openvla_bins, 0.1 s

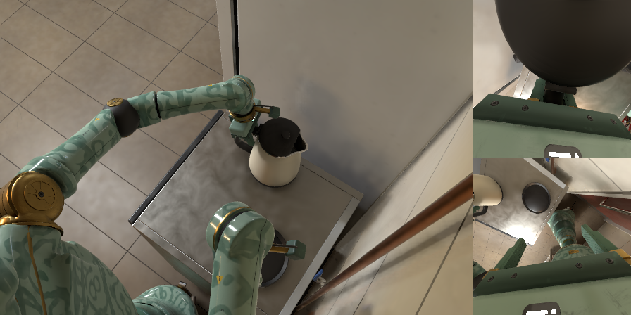R 9 191 762, 2 41 91, 17 90 -40, 110. L 48 -58 1216, 23 48 84, -42 83 -36, 24. Camera 2153, -2 -40 -91

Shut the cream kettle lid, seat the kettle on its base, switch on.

128 128 128 128 128 128 255 128 125 120 126 130 128 0
